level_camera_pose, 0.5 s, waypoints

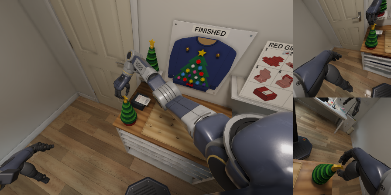R -137 555 481, 0 100 0, -74 0 -67, 20, tips 15 29 124, 24 64 125, 7 65 125, -10 40 66, -22 39 59. L -363 489 98, 24 97 9, 37 0 -93, 96, tips 15 12 123, 21 -106 124, 4 -106 125, -13 -107 122, -28 -104 102. Base. Head -22 50. Camera 855, 0 77 64, 100 0 0
R466639370500600500426500433020t500500500i500500500m500500500r500500500l500500500 L409622275524597509537500407096t500500500i500500500m500500500r500500500l500500500 B500500500 E500500

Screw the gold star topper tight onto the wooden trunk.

R466643370501600500426500433008t500507500i500493500m500498500 L409622274525596509537499407096
